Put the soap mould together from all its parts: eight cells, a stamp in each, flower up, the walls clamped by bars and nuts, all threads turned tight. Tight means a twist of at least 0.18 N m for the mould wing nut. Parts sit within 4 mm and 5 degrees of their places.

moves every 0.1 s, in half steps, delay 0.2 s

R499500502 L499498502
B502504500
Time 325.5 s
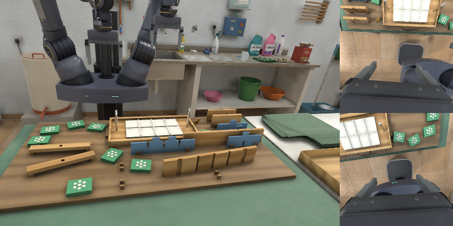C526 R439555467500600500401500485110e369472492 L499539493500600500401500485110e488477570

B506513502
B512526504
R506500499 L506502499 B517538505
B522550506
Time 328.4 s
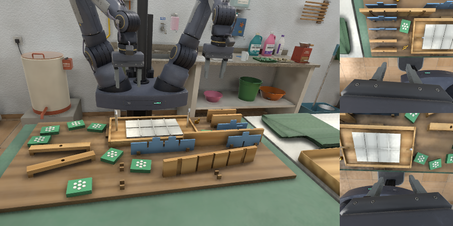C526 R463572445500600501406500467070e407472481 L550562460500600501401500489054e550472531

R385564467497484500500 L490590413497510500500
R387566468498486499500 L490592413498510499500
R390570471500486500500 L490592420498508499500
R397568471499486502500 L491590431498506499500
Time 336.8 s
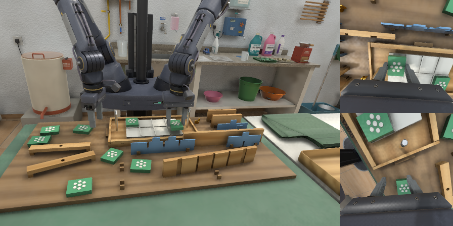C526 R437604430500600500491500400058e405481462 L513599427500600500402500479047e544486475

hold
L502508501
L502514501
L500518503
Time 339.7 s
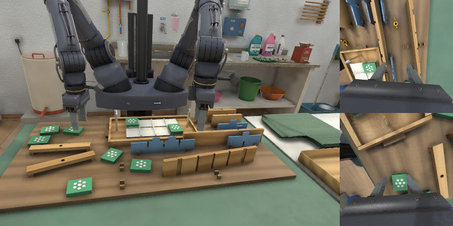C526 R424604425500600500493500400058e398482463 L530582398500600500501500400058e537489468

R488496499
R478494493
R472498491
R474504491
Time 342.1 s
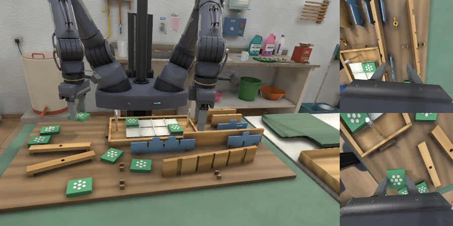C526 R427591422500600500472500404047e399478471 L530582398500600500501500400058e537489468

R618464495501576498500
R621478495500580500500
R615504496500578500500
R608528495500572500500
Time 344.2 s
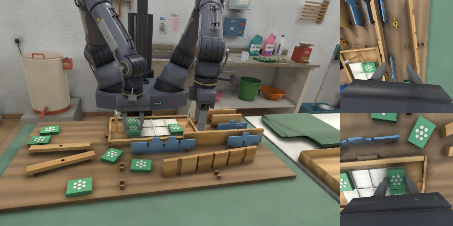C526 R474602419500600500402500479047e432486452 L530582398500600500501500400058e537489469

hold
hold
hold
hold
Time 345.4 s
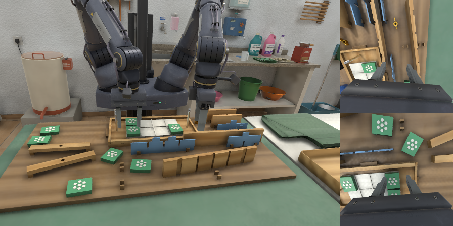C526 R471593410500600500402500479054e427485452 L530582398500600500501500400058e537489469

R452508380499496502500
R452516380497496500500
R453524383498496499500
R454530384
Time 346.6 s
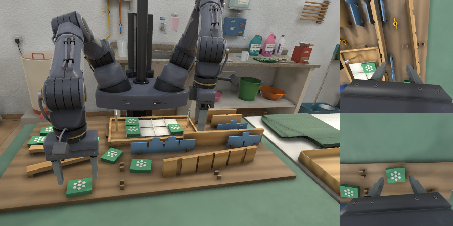C526 R449603354500600500404500472070e427520425 L530582398500600500501500400058e537489469

hold
hold
hold
R502508501
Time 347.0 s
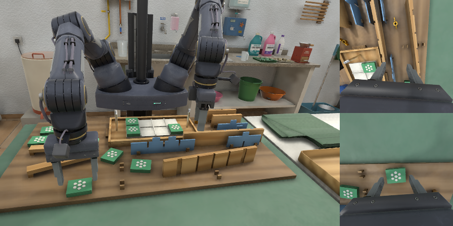C526 R449604354500600500404500473070e427520425 L530582398500600500501500400058e537489469

R503516500
R500522500
R499518502
R499512502
R500506503498498499460
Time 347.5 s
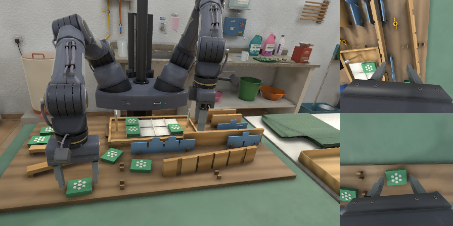C526 R449607353500600500404500473070e427522425 L530582398500600500501500400058e537489469

R500502503500498500460
R500498503500500500460
hold
hold
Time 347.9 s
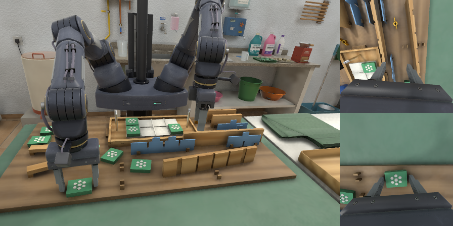C526 R449609354500600500404500472070e427523424 L530582398500600500501500400058e537489469

R500498503500500500460
R499494502500500500490
R499478502500500500490
R502458507500498500490
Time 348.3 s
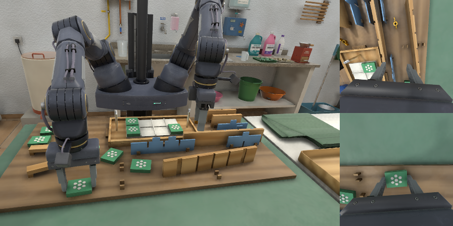C526 R449609353500600500404500472059e427523424 L530582398500600500501500400058e537489469

R516444529500484500500
R530442557500466500500e486434529
R548452586500448500500
R557464605500436500500
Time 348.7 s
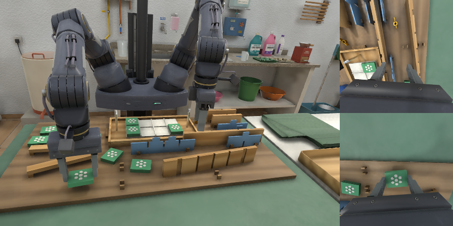C526 R451601357500600500406500465059e426518426 L530582398500600500501500400058e537489469

R564476615500428500500
R563482616500428500500
R564490615502428501500
R565494618502428501500
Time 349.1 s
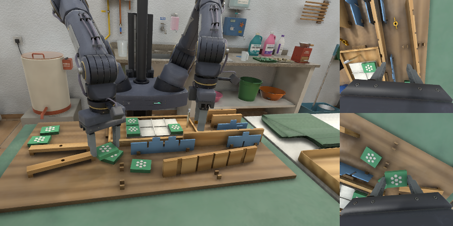C526 R463594377500600499431499428059e424501435 L530582398500600500501500400058e537489469

R564498615502430501500
R563502616501428498500
R563508614501428498500
R557514605500434500500
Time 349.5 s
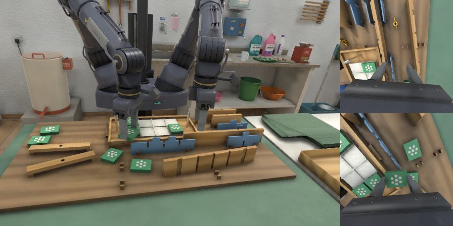C526 R478594404500600500482500402059e425492444 L530582398500600500501500400058e537489469

R547520585500448500500
R529522554500468500500
R514516525501486498500
R504510508
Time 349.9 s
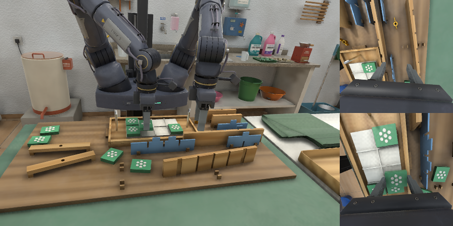C526 R487597420500600499517499401059e429491445 L530582398500600500501500400058e537489469

R499504502500500500500
hold
hold
hold
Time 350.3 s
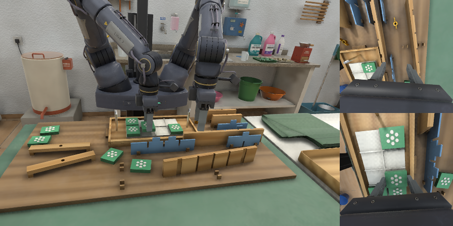C526 R488599421500600500521500402059e430491444 L530582398500600500501500400058e537489468

R497506500
R497514500
R498518503
R499516502
R499510502
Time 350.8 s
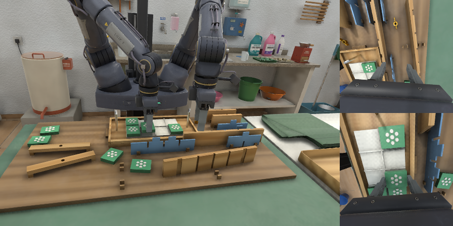C526 R487600421500600500521500402059e431492444 L530582398500600500501500400058e537489469

R499506502500500500510
R499502502500500500507
hold
hold
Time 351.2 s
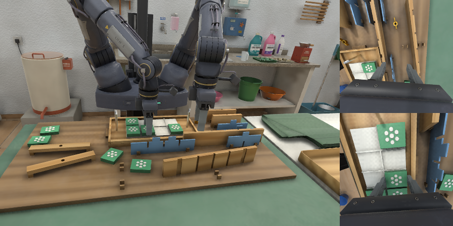C526 R487603421500600500521500402059e432493443 L530582398500600500501500400058e537489469

R499494502
R499476502
R490452500500504500500 L496500502500500500512
R460430493500520500500 L480502500500502500500e496508492
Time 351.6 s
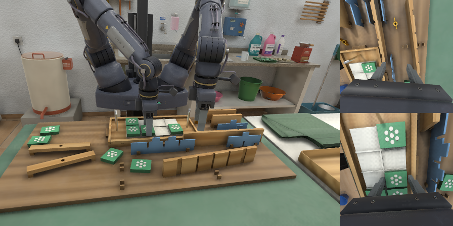C526 R487603421500600500521500402066e431492443 L530582398500600500501500400058e537489469

R425422487500538500504 L458506496500506500500e488510486
R394430479500554500500 L426514490500510500500e469516477
R378452477500560500500 L399520485498514499500e454520468
R370472473500564500500 L383526483500516500500
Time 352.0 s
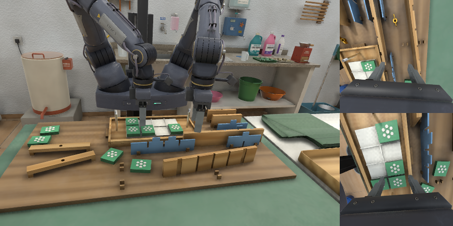C526 R480591420500600500507500400066e423486450 L526582397500600500499500400070e536490468

R367480474500568500500 L380526483500516500500
R369490472502568501500 L382528485500516500500
R366498473502568501500 L380530483498518499500
R364506472500568500500 L382532482500518500500
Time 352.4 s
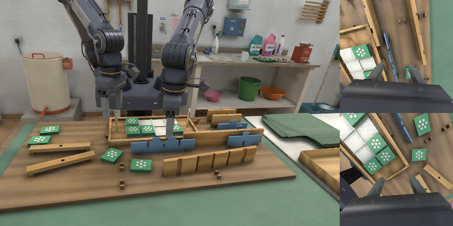C526 R454583414501600499463500407070e409480461 L504587394500600500489500401070e525495461

R364514472500568500500 L382534482500518500500
R369524472500566500500 L388538484499516502500
R372536475500566503500 L395540487499514502500
R381552476499562502500 L423538490499510502500
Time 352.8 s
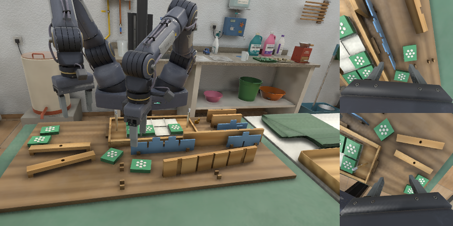C526 R427584408501600500424501435070e401479467 L480594390501600501476501403070e510504455

R398564479499552502500e474534461 L452532494499508502500
R431566489500536500500 L480524497
R464556495500518500500 L494512501
R490536500499506502500 L503502502
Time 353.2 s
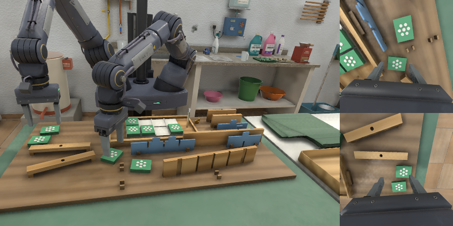C526 R402595403500600500404500473070e396484462 L463602387500600501469501405070e499515451

R499518502
R504506501
R502502501 L500498503
R502500501
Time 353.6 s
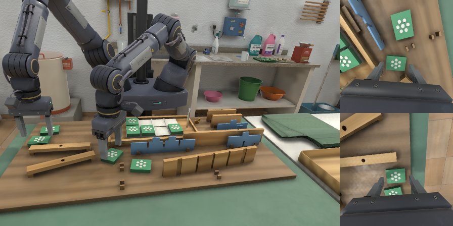C526 R397603402500600500402500481070e394488457 L462604387500600500468500405070e499516451

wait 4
L503498502
R503498502
hold
hold
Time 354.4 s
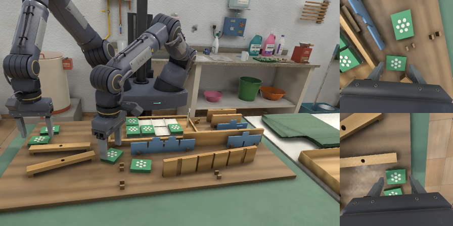C526 R397604402500600500402500481070e394488456 L462604387500600500468500405070e499516451

hold
L502508504
L504518505
L505522504
L503516502
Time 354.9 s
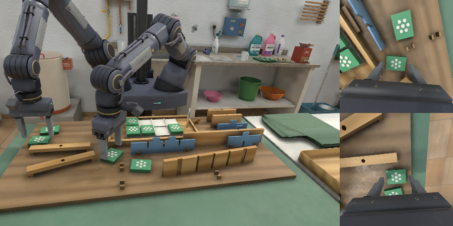C526 R398604402500600500402500481070e394488456 L462604387500600500468500405070e499516451

L502512501
L500506503500500500460
L502502501500500500460
L503498502498500499460
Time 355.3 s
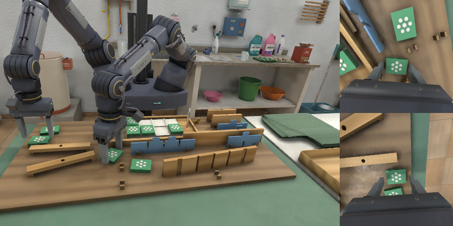C526 R398604402500600500402500481070e394488456 L462608388500600500468500405070e499518450

hold
L500498503500500500460
L500498503500500500490
L500494503500500500490
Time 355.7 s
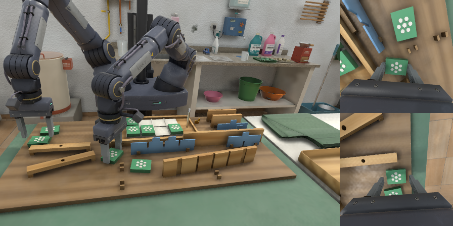C526 R398604402500600500402500481070e394488456 L462609388500600500468500405059e498518450

L502476504500500500490
L508454509500496500500
L529430529499488502500
L552420551500480500500
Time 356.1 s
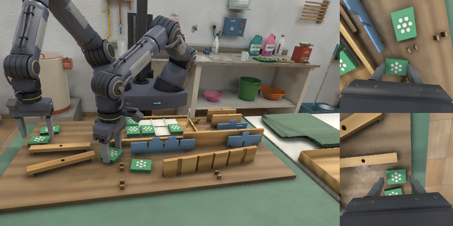C526 R398604402500600500402500481070e394488456 L462607388500600500468500405059e498517450

L575430573500472500500e563398552
L587458587500466500500
L597482594502462501500
L599496595503462500500
